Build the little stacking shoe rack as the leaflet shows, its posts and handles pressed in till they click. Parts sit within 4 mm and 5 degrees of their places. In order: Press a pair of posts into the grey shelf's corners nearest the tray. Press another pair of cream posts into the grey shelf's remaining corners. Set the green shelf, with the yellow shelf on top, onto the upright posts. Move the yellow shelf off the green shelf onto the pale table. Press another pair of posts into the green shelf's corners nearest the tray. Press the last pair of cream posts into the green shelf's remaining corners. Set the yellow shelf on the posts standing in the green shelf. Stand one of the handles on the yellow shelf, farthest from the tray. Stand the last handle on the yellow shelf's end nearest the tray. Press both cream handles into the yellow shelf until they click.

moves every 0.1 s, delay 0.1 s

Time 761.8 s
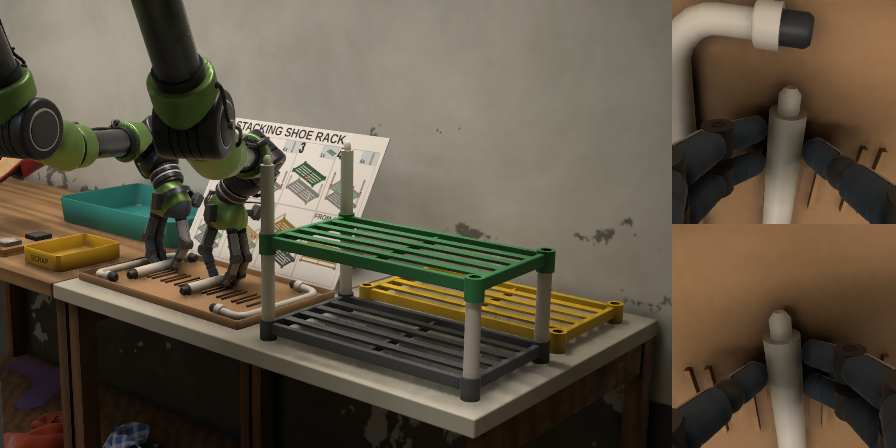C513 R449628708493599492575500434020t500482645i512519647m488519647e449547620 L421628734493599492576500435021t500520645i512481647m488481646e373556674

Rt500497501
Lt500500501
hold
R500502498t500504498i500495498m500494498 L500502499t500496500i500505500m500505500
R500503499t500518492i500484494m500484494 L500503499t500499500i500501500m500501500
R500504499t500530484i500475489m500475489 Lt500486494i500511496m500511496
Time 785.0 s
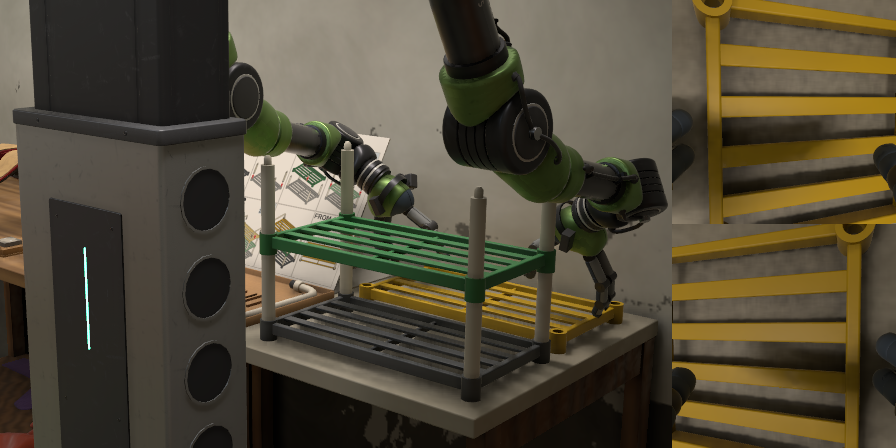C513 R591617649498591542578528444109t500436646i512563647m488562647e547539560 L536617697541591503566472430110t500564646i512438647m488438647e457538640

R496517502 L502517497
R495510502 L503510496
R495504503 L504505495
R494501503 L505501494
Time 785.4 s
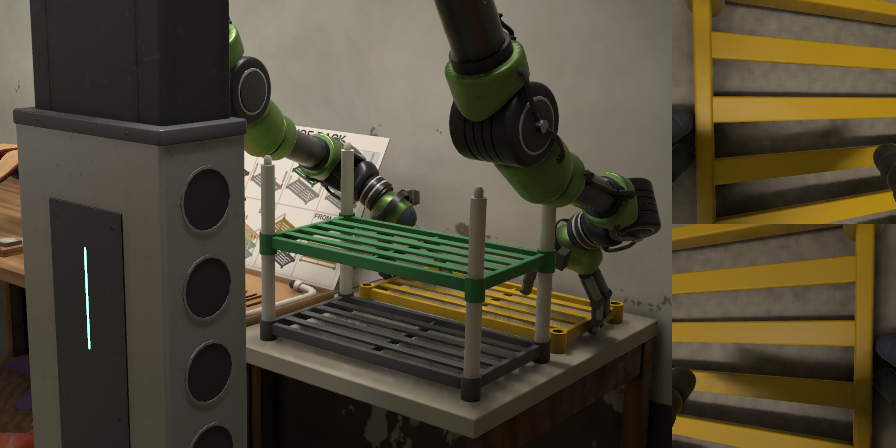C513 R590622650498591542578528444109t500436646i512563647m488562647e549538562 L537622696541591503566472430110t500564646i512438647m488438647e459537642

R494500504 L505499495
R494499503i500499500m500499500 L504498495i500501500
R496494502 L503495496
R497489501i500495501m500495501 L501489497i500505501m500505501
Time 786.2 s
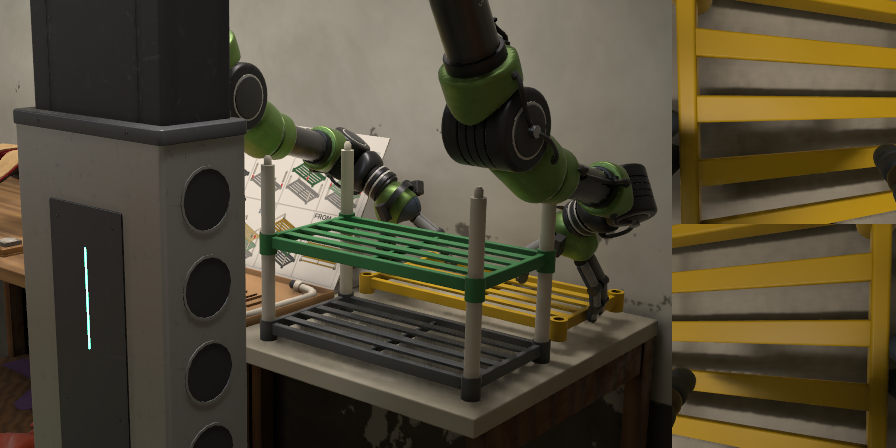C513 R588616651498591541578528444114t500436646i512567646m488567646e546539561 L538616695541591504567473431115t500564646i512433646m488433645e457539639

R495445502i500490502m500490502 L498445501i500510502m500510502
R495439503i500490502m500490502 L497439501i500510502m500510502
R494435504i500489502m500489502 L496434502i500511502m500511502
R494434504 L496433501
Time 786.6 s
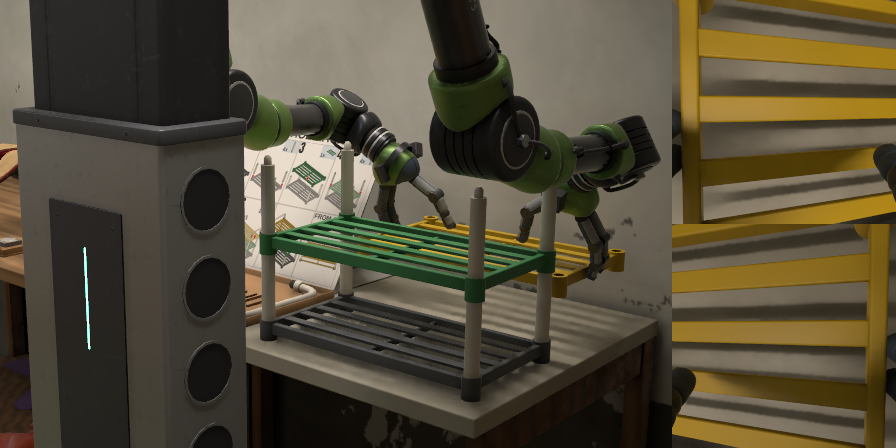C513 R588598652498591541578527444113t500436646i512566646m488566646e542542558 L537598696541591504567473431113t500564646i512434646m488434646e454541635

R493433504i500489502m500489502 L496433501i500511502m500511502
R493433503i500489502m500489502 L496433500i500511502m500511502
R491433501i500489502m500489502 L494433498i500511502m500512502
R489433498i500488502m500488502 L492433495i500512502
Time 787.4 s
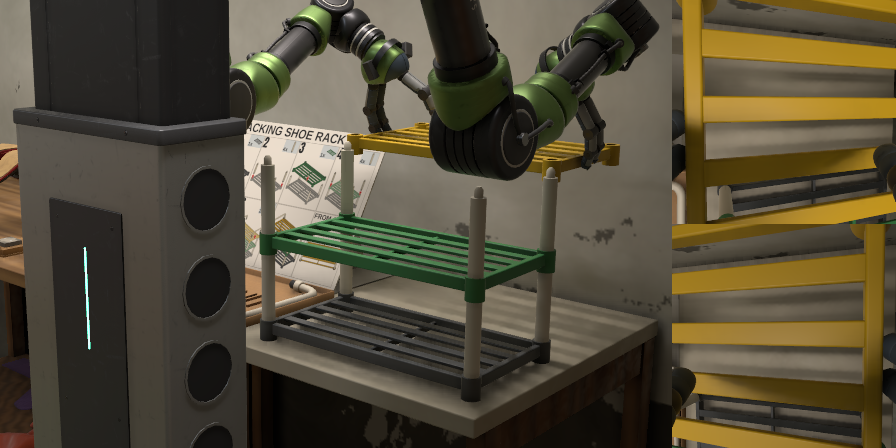C513 R582555650498591541578527444111t500436646i512564646m488564646e542541559 L531555695541591504567473431111t500564646i512436646m488436646e453541637

R460476458i500488503m500488503 L464477453
R458487452 L462487448m500512502
R458494448500498501500 L462494444m500513502
R459496446i500487502m500487502 L463495442499500500500
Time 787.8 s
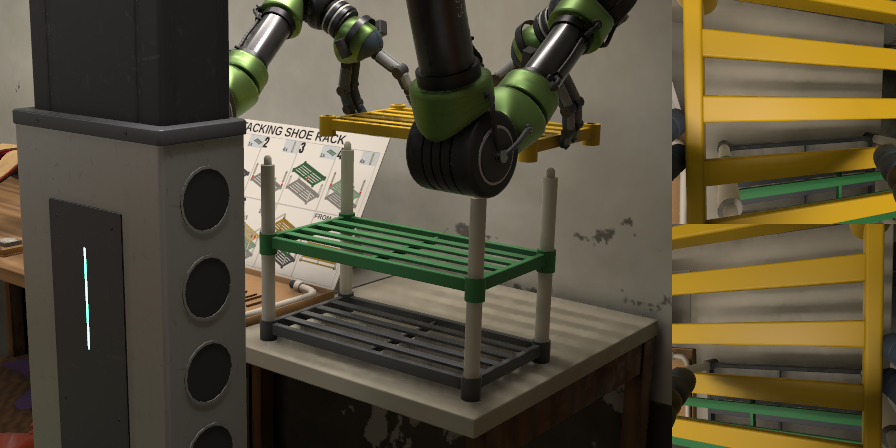C513 R570547636498591541578527444111t500436646i512564647m488564647e535545551 L518547681541591504567473431111t500564646i512436647m488436647e447545628

R461496446i500487502m500487502 L465496441i500513502
R463496446 L467496442m500513502
R467496450m500487502 L470496445
R470497455i500487502 L474496451
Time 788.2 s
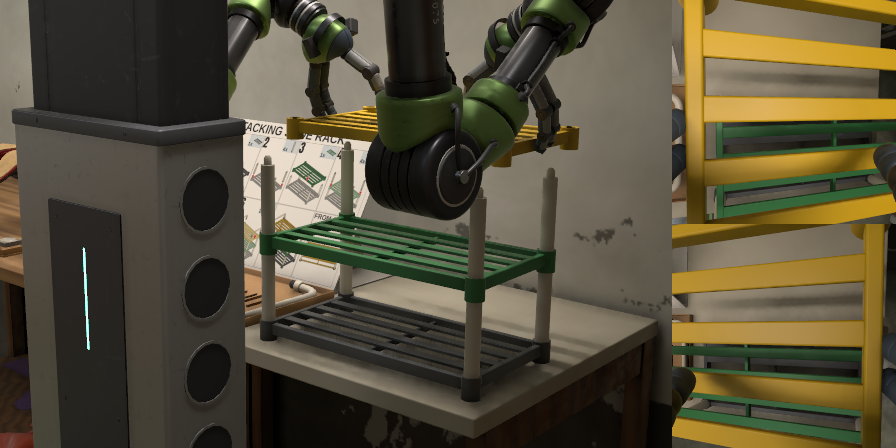C513 R558546618498591541579527444110t500436646i512564647m488564647e523549538 L506546662541591505568473432111t500564646i512436647m488436647e437549612

R475499463m500486502 L479499459
R480502471i500487502 L484502467i500513502m500513502
R486505481 L490505477m500514502
R491507490 L495507486
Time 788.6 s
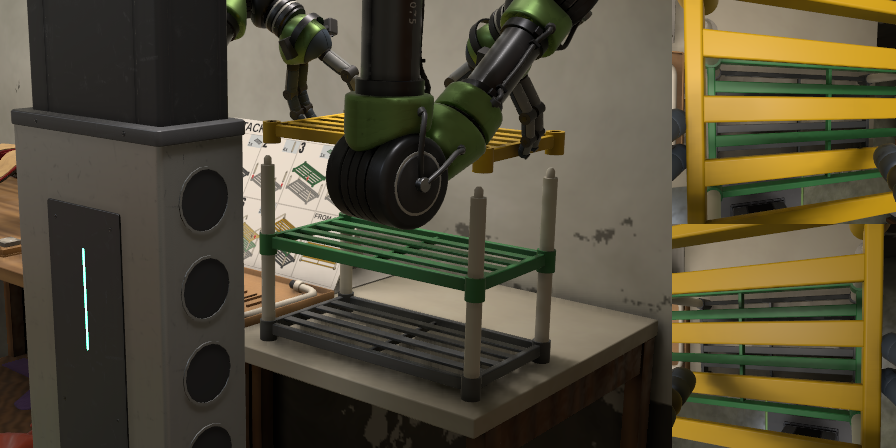C513 R551546606498591541579527444110t500436646i512563647m488563647e512549528 L499546650541591504568473432111t500564646i512436647m488436647e430549598

hold
Ri500486502 L501503496
Rm500486502
Li500514502
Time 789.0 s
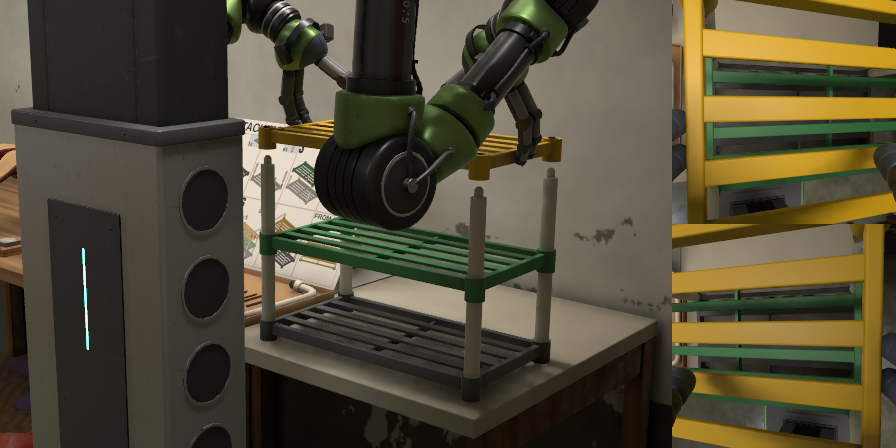C513 R550548604498591541579527444110t500436646i512563647m488564647e509549526 L498548648541591504568473432111t500564646i512436647m488436647e428549594

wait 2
R497502500 L501502496
R497505500 L501504497m500515502
R497506501m500485502 L501506497
R497506501 L501505497
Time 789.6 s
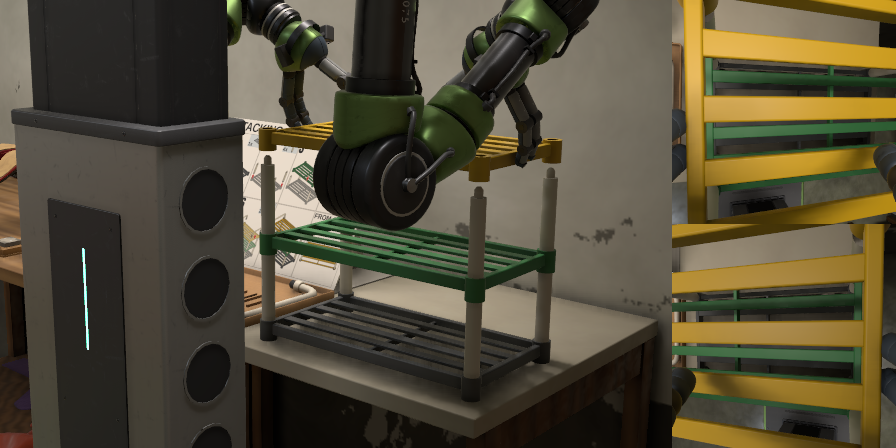C513 R550549604498591541579527444110t500436646i512563647m488563647e509549525 L498549648541591504568473432111t500564646i512437647m488437647e427548594

R497505501i500486502 L501506496
R497506501 L501506497
R497506500 L501506497
R496507500501499501500 L502506497
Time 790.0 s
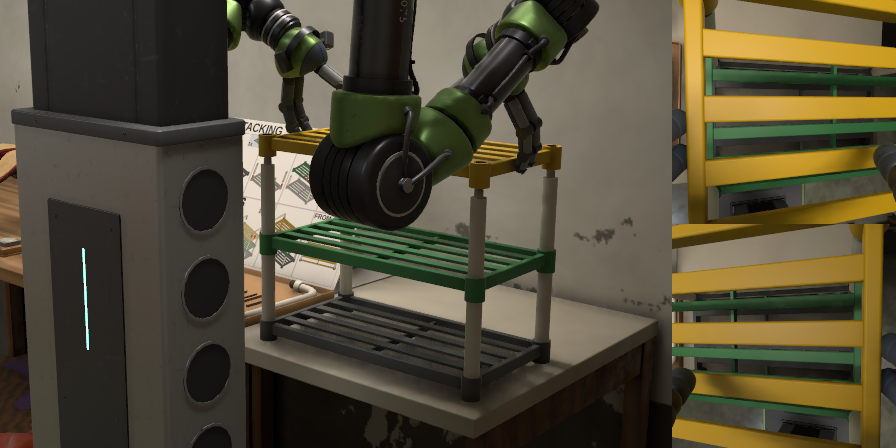C513 R550551604498591541579527444110t500436646i512563647m488563647e508548525 L497551648541591504568473432110t500564646i512437647m488437647e427548593

R496507500 L502506497
R496506501 L501507496
R497505501 L501505496
R497503501 L501504496
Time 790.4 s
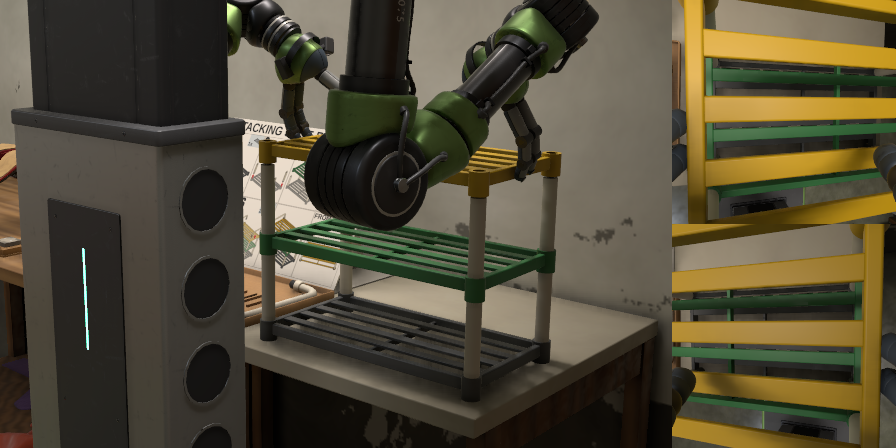C513 R550553604497591541579527445110t500436646i512563647m488563647e506548524 L498553648541591504568473432110t500564646i512437647m488437647e426548591

Ri500486502
hold
hold
R499500498t500507500i500496501m500496501 L499499499499500499500t500492500i500504501m500504501
R502499496t500511499i500499500m500499500 L496499502t500489500i500501500m500501500
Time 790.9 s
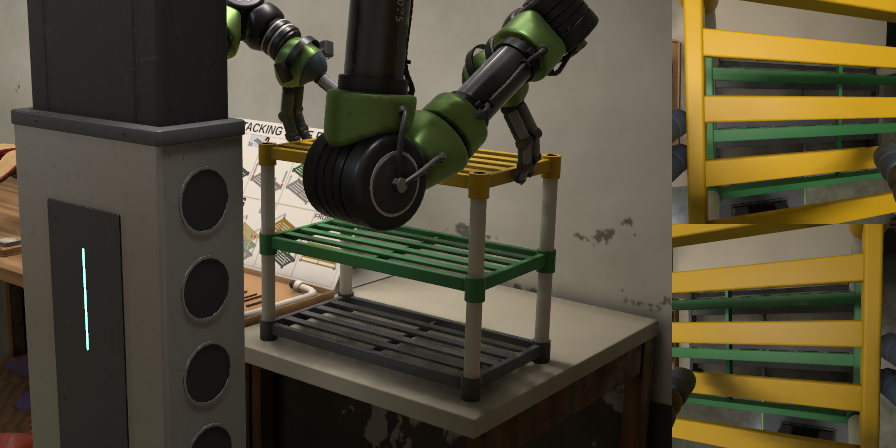C513 R550554604498591541579527445109t500436646i512563647m488563647e506548523 L497554648540591505568473431110t500564646i512437647m488437647e426548591

R506499493t500511500i500499500m500499500 L493499505t500489500i500501500
R508499492t500511500i500501500m500501500 L490499506t500489500i500499500m500500501
R507499493t500512500i500501500m500501500 L491498505t500489500i500499500m500499500
R505498495t500512500 L493497504t500489500
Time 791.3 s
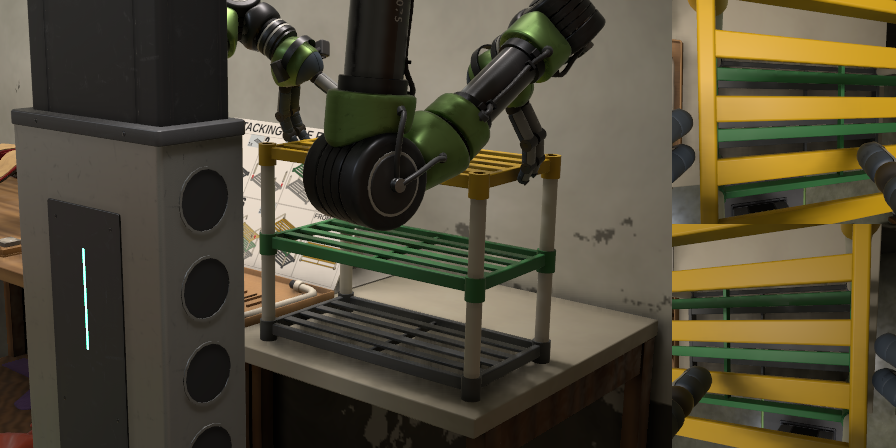C513 R552554602497591541579528445097t500448646i512562647m488562647e506548524 L496554649541591504567472432098t500553646i512438647m488438647e426548591

R502494496501500499500t500511500 L496494502500500499500t500489500
R501489498t500512500 L497490501500501498500t500489500m500499500
R501481499502500498500t500512500 L498482500501501497500t500488500
R503476503503500498500t500512500 L501476501501501495500t500488500
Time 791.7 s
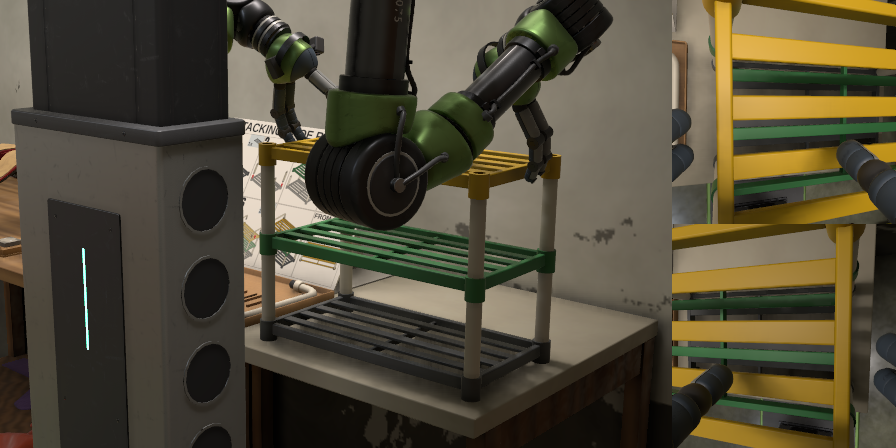C513 R553552601497591542579528446082t500464646i512563647m488563647e507548525 L494552651543590503567471431084t500538646i512437647m488437647e428548592

R509480514503501498500t500512500 L511477508502500494500t500488500
R515486524503502499500t500503499i500497500m500497500 L520481514502499494500t500488500
R513485520502502499500t500513495i500485501m500485501 L518480513t500492497i500509501m500509501
R507479509t500505500i500493500m500493500 L509477508500500498500t500497500i500503500m500503500
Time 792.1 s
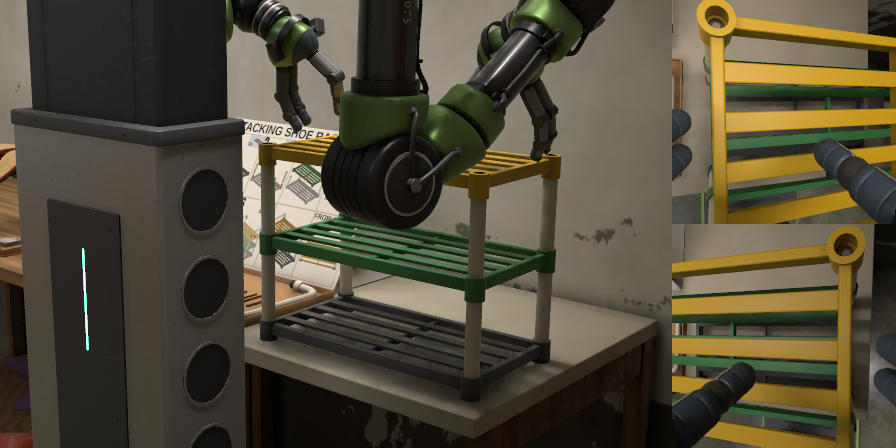C513 R557545606500589545579528445070t500474645i512561647m488561647e514549530 L498544653548587505565468431070t500524646i512437647m488436647e430549599

R502477499500499499500t500503501i500489500m500489500 L499478505499501500500t500498500i500510500m500510500
R500480494500498499500t500499502i500490499m500490499 L494482504499502501500i500510499m500510499
R499488494t500500501i500489500m500489500 L494489503i500511499m500510499
Ri500489500m500489500 Li500511500m500511500
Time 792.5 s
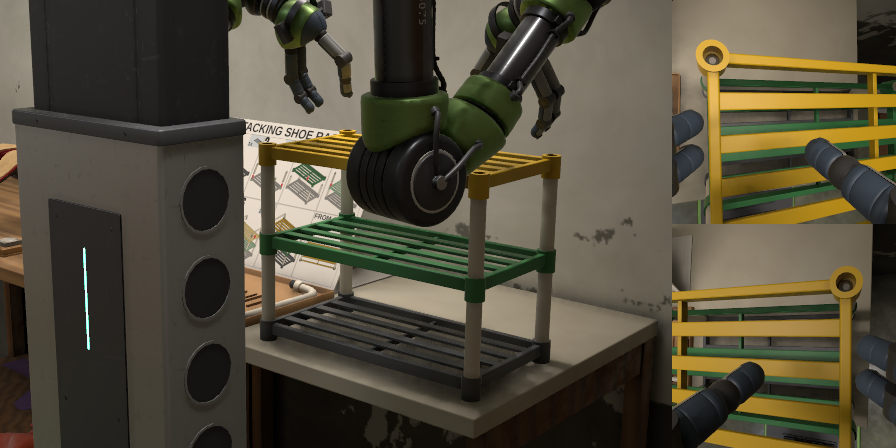C513 R558539607500589545580527446051t500479645i512547647m488547647e519549533 L499538656548587504564468430056t500521645i512448647m488447647e433549605

Ri500488500m500488500 Li500512500m500512500
R500499499i500488500m500488500 Li500513500m500513500
Ri500488500m500488500 Li500512500m500512500
Ri500488500m500488500 Li500512500m500512500
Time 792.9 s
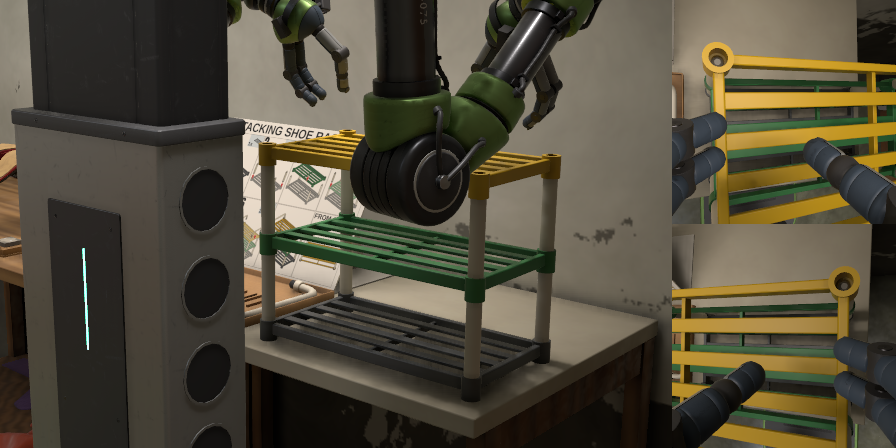C513 R558538606500589545580527446039t500480646i512536647m488536647e519549533 L498537656548588504564468430044t500521645i512460646m488459647e434549606

Ri500488500m500488500 Li500512500m500512500 B500501500
Rt500507498i500495499m500495499 Li500512500m500512500 B499506500
Rt500520491i500486495m500486495 Li500511500m500512500 B497515500
Rt500499500i500495500m500495500 L497500500t500487496i500508498m500508498 B495524499
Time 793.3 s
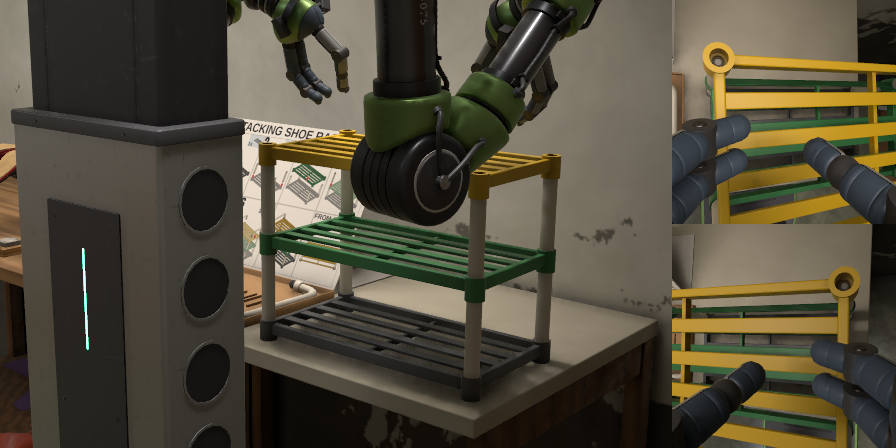C513 R557538607500589545580528446023t500483645i512523646m488523646e516549535 L498537657548588504564468430029t500521645i512475647m488474647e431549607

Rt500505498i500492498m500492498 Lt500499500i500501500m500501500 B493533499
Rt500488504i500502502m500502502 Lt500496499i500504499m500504499 B491541499
Lt500506502i500501501m500502501 B490547499
Rt500492503 B489553499
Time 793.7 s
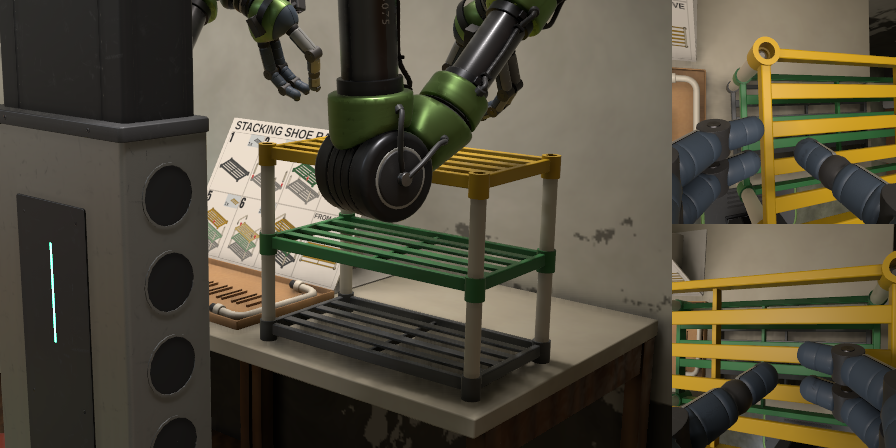C513 R546538613500589545580527446012t500488643i512516645m488516645e506549540 L486537663548588504564468430020t500516644i512480646m488479646e421549613

B488558498
B487562498
B486564498
B486566499
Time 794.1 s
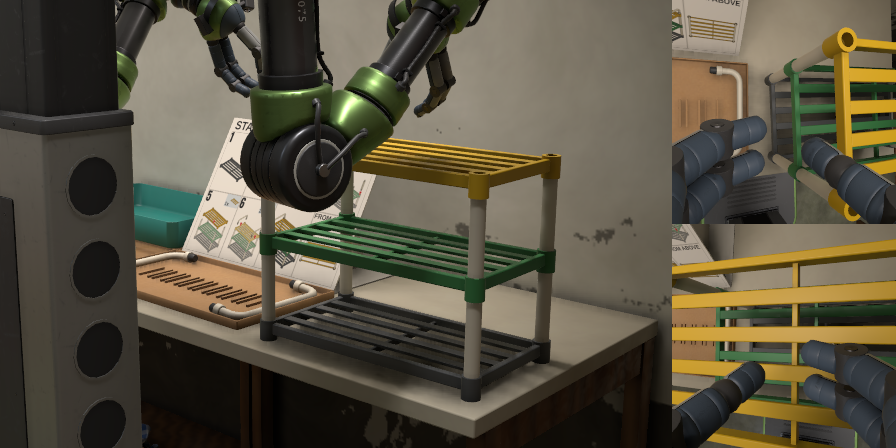C513 R521538626500589545579527446022t500480646i512519646m488519646e477549556 L461537677548588503563468430021t500520646i512481646m488481647e393549629

B486567499
B486566498
B486564498
B487561498
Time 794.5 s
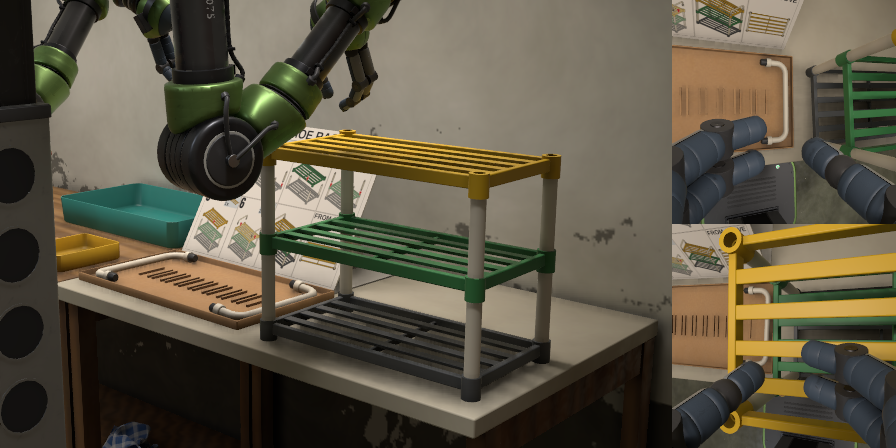C513 R494538641501589545579527445022t500479646i512519646m488519646e451549570 L435537692548588503563468429021t500520646i512481646m488481647e367549644

B488557499
B489551499
L501499498 B490545499
B492538499
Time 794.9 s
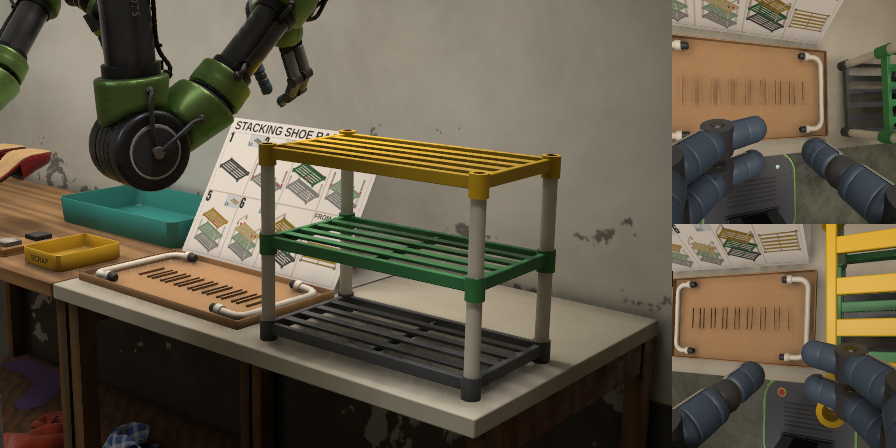C513 R475538652501589545579527445022t500479646i512519646m488519646e435549579 L416537703548588503563468429021t500520646i512481646m488481647e351549653

B494530499
B495522499
B497513500
B499505500
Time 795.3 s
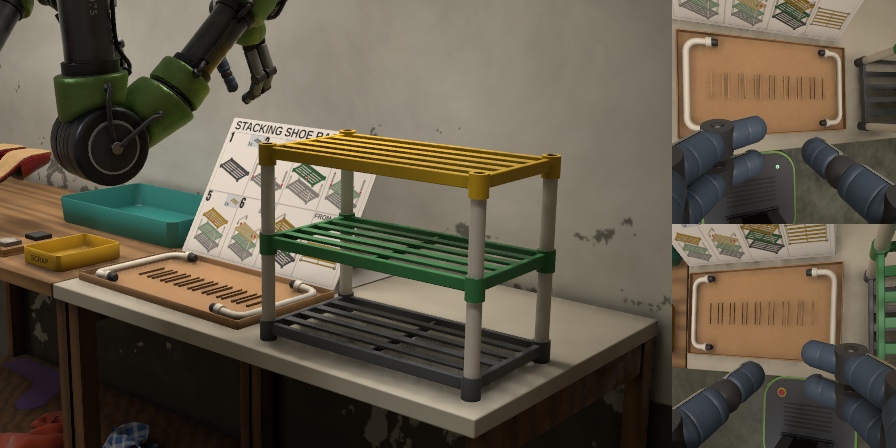C513 R462538659501589545579527445022t500479646i512519646m488519646e422549586 L403537710548588503563468429021t500520646i512481646m488481647e338549661

hold
hold
hold
hold
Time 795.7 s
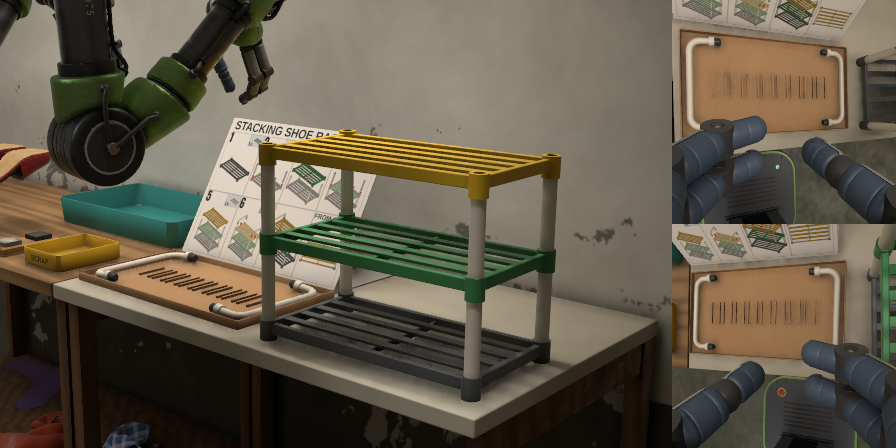C513 R463538658501589545579527445022t500479646i512519646m488519646e422549586 L404537709548588503563468429021t500520646i512481646m488481647e338549661

hold
hold
hold
hold
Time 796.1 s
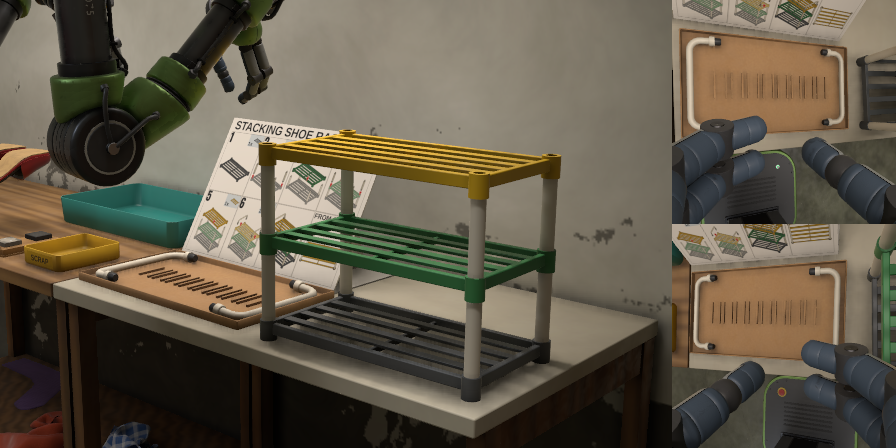C513 R462538659501589545579527445022t500479646i512519646m488519646e422549586 L403537710548588503563468429021t500520646i512481646m488481647e338549661

R499501500
R494505507 L502501498501499499500
R488511515 L504502498
R482518525499500499500 L507503498502498498500
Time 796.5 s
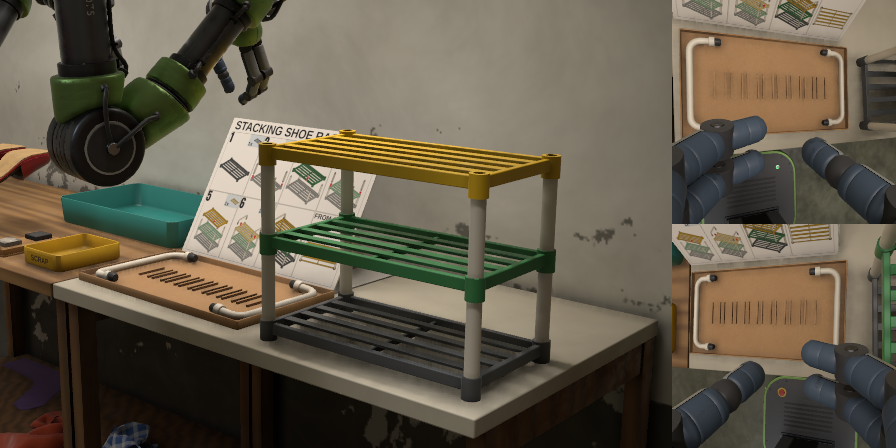C513 R462538659501589545579527445022t500479646i512519646m488519646e421549586 L404537710548588503563468429021t500520646i512481646m488481647e338549660

R478523532 L510504498502498497500
R473528538499501498500 L511503500502497496500
R470531542499501498500 L511502503502496496500
R467533543499502498500 L508498507502496496500
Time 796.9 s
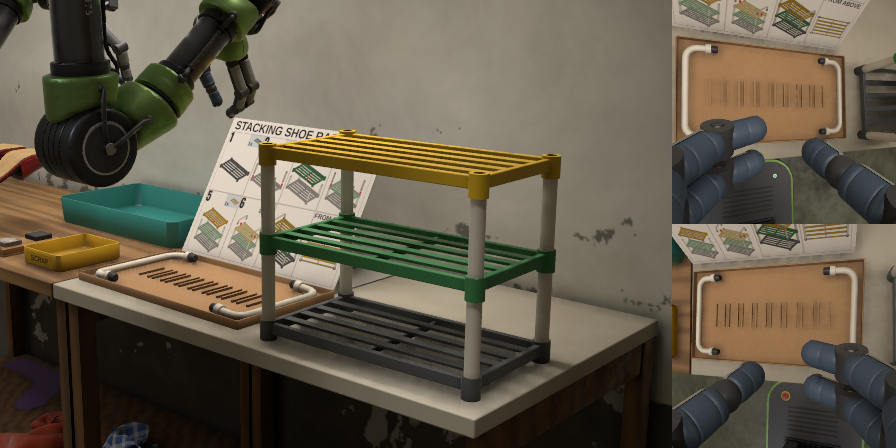C513 R454547671502590544579525444022t500479646i512519646m488519646e418549584 L407538709551586506564467430021t500520646i512481646m488481647e336549657

R465533544498502498500 L504495511502497497500
R463534543498502497500 L500493513
R463533543498501497500 L498492514501498498500
R462533542498502497500 L497491514
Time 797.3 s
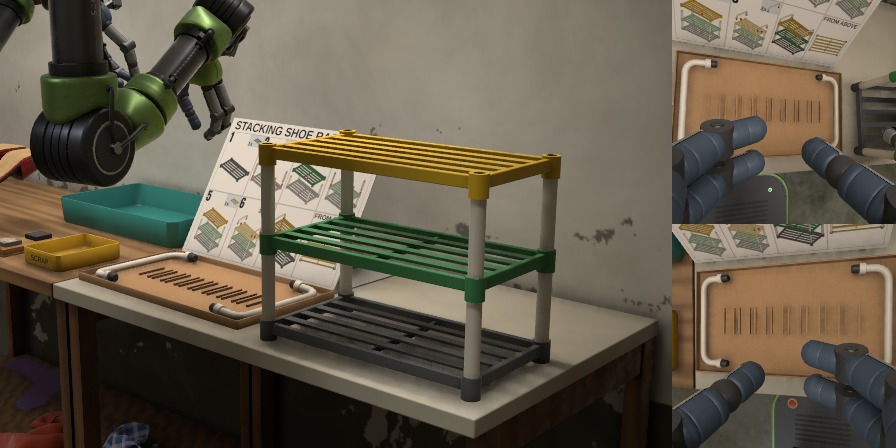C513 R444557684505591541578522442022t500479646i512519646m488519646e418549584 L409537713553584510565467432021t500520646i512481646m488481647e337549659

R461533542497502497500 L496490514500498499500
R461533541497502496500 L496489513
R461532542497502496500 L496490513
R462532542497502496500 L496490513501498499500
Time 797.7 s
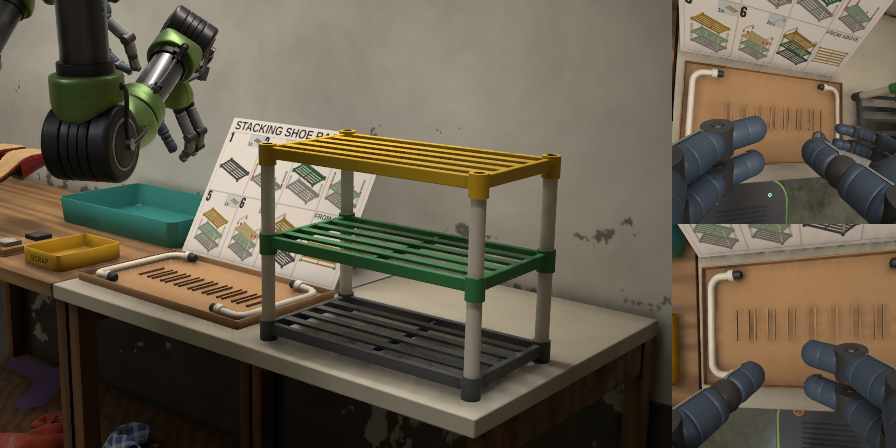C513 R430570701511593536578515439022t500479646i512519646m488519646e420549591 L408534718554583511566466433021t500520646i512481646m488481647e340549665

R462532543496503496500 L495490513
R463532543496503496500 L495489513
R463531544496503496500 L496489513500499500500
R466530543496503496500 L496490512
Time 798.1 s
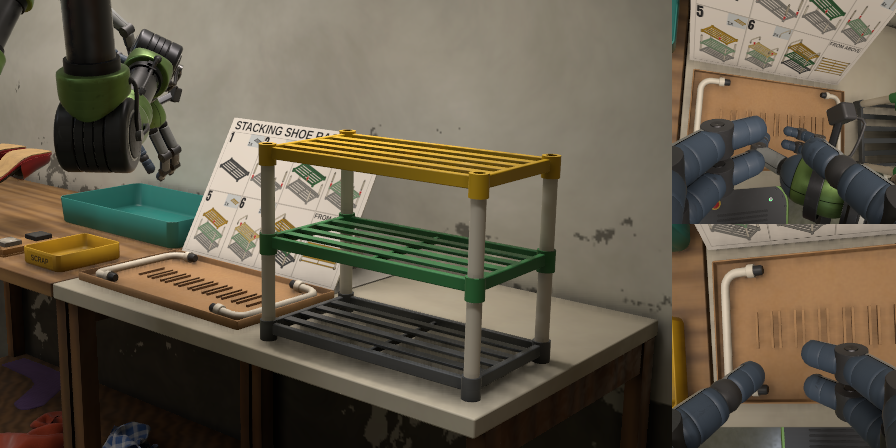C513 R419580714516594532576509436022t500479646i512519646m488519646e420548600 L407531723555583512567466434021t500520646i512481646m488481647e341549668

R469528541495503496500 L497490511499499500500
R473524536496502496500 L497491509500499500500
R477519530497502496500 L497492507500499500500
R483514522498501497500 L498494505500499500500
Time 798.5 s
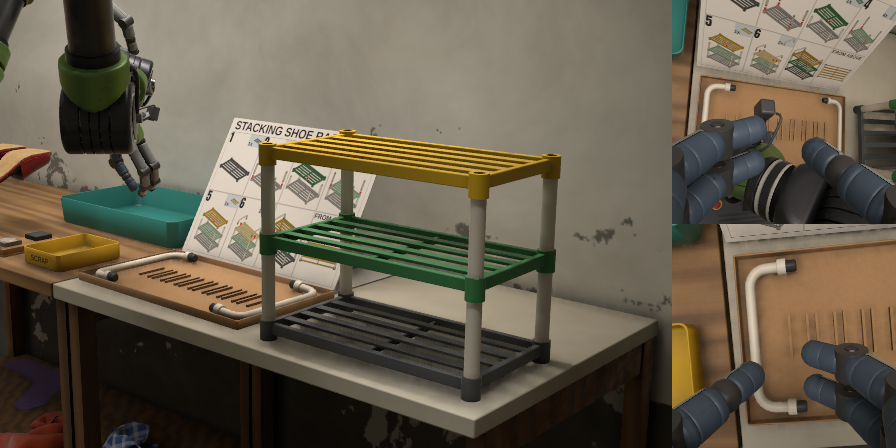C513 R409590728522594525574501433022t500479646i512519646m488519646e417544616 L406528727555583512567465435021t500520646i512481646m488481647e342548674

R488509515498501498500 L499495503
R494505508
hold
hold
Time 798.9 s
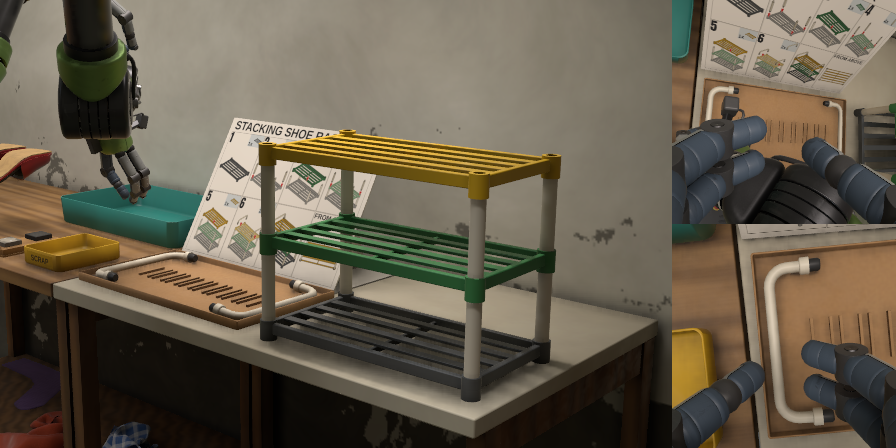C513 R404595735525594522574496432022t500479646i512519646m488519646e414540624 L405526729554583512568465435021t500520646i512481646m488481647e343547676

hold
R500499498
hold
R500501498 L499502499
R500507499e500508500 L500508498e500508500
R500516499e500517501 L500516498e500517500
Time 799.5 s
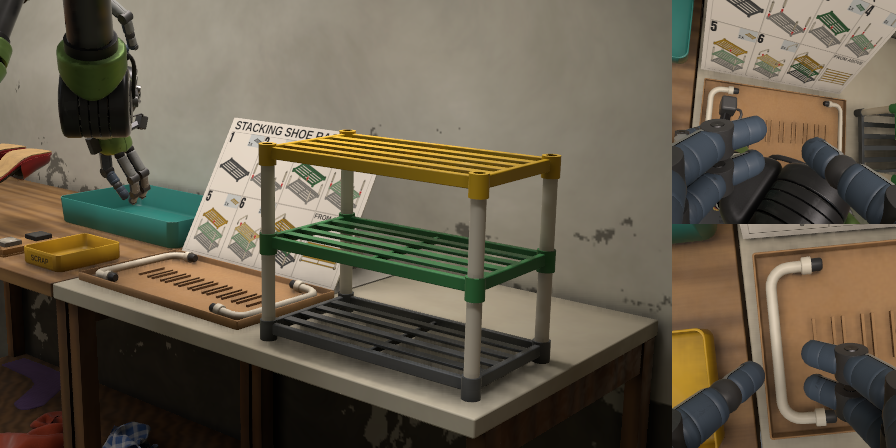C513 R404595735525594522574497432022t500479646i512519646m488519646e414540625 L405526729554583512568465435021t500520646i512481646m488481647e343547676

R500525499e500524501 L500525498e500525499
R500531499e500526501 L500531499e499527497
R500531499e500526500 L500530499e499527497
R500528498e500526500 L500527498e500526499
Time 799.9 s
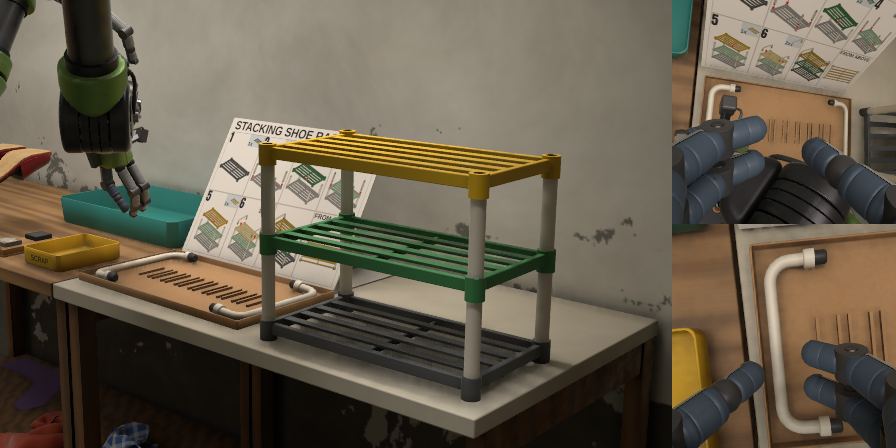C513 R404603735525594522574497432022t500479646i512519646m488519646e414547625 L405534729554583512568465435021t500520646i512481646m488481647e343554675

R500525498e500526500 L500525498e500526500
R500523498e500526500 L500523498e501526502
R500518499e500526500 L500518499e502525506
L500510499
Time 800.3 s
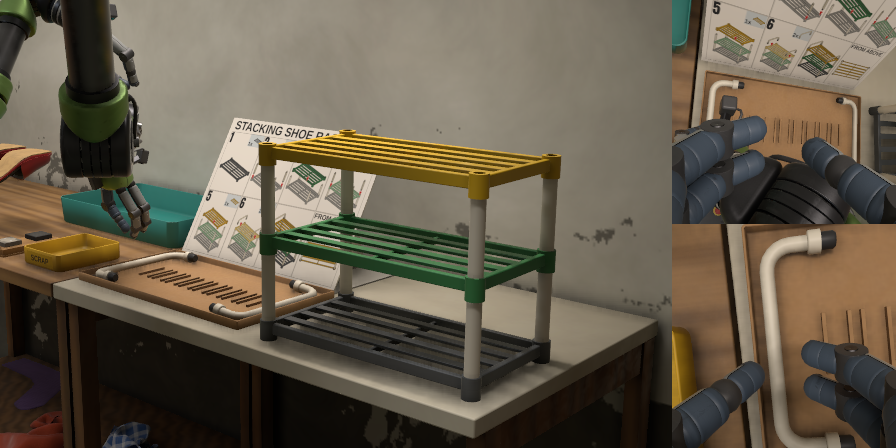C513 R404612735525594522574497432022t500479646i512519646m488519646e414556625 L405544729554583512568465435021t500520646i512481646m488481647e342563675

hold
hold
hold
R501502499498500502500
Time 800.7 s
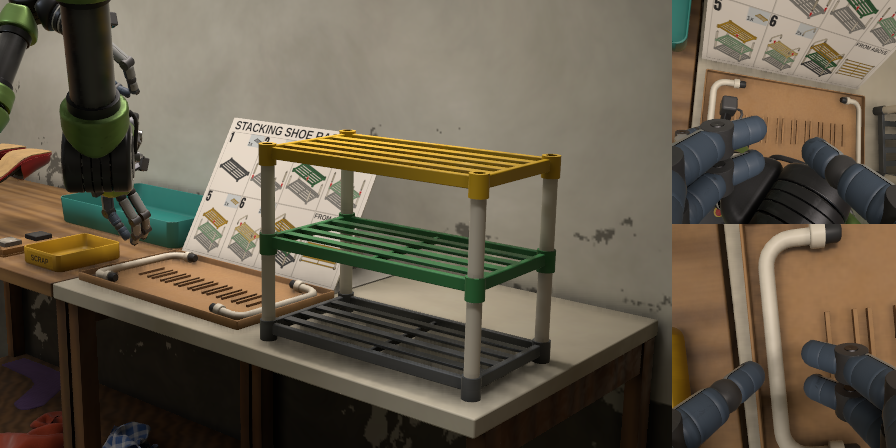C513 R404615735525594522574497432022t500479646i512519646m488519646e414560625 L405546729554583512568465435021t500520646i512481646m488481647e343567676

R502504501495500505500
R504506503492500508500
R505508504490500510500
R505509504489500511500
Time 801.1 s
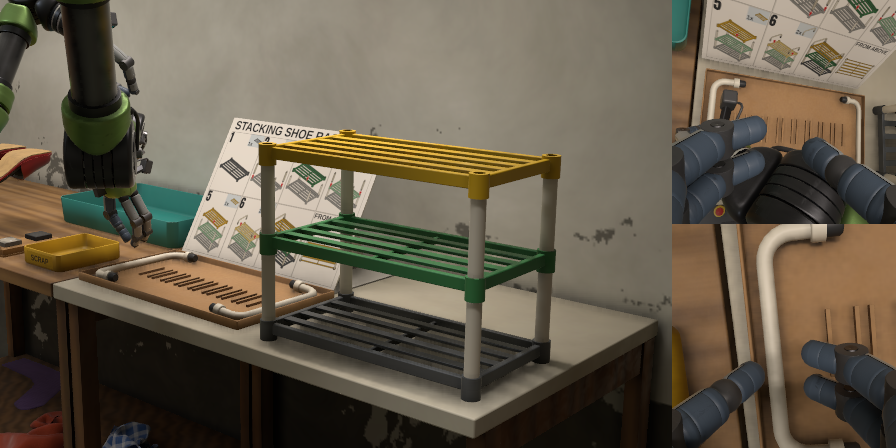C513 R404616735520596518574497432022t500479646i512519646m488519646e415559628 L405546729554583512568465435021t500520646i512481646m488481647e343567676

R505509504488500511500
R504508503489500509500
R503507503491500508500
R502509501
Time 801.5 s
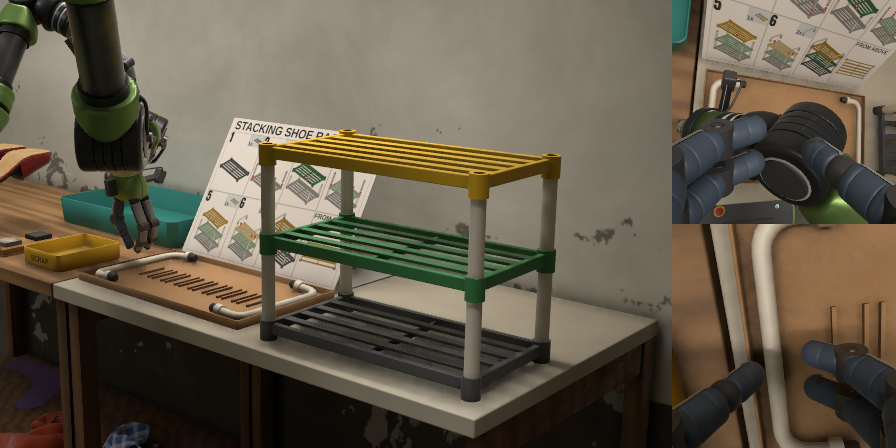C513 R406619737508600505574497433022t500479646i512519646m488519646e417554636 L405546729554583512568465435021t500520646i512481646m488481647e343567676

R501512500
R500513499
R500512498
R500509498
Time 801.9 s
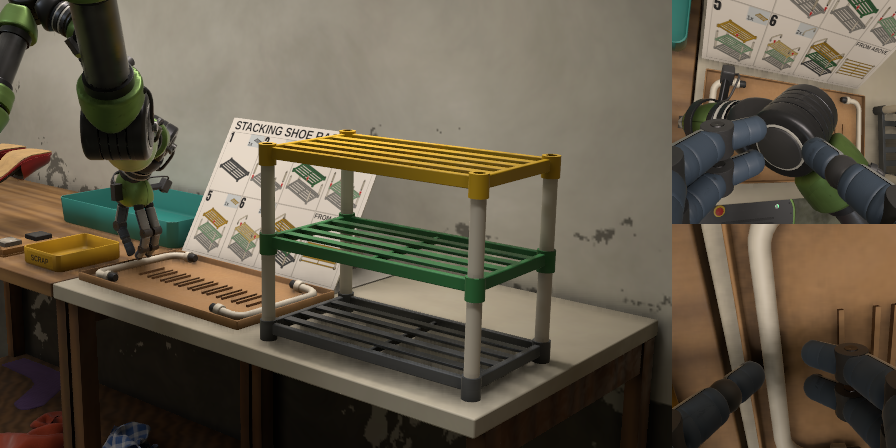C513 R406624737504600500574497433022t500479646i512519646m488519646e418551641 L405546729554583512568465435021t500520646i512481646m488481647e343567676

R500507499
R501504498
R502503497
R504502495
